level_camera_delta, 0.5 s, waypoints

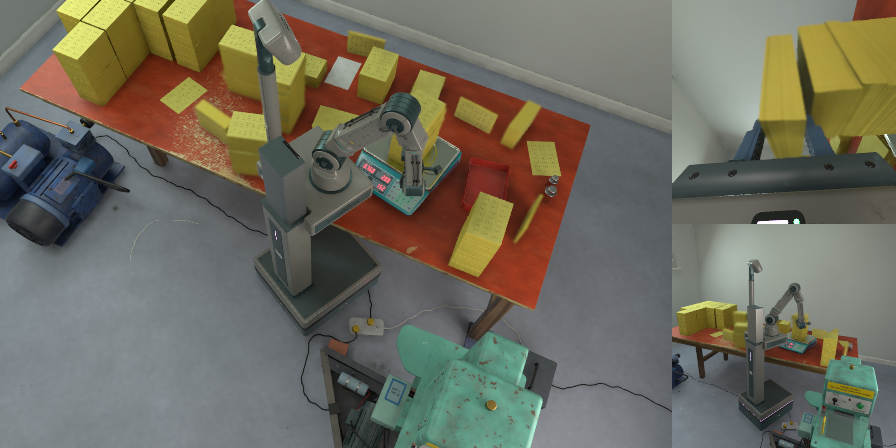R 336 1572 1189, 8 0 100, 1 100 0, 46. Base. Camera 1940, 3 89 46, 100 -3 0

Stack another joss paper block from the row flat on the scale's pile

R499509500500500500524 B500500500
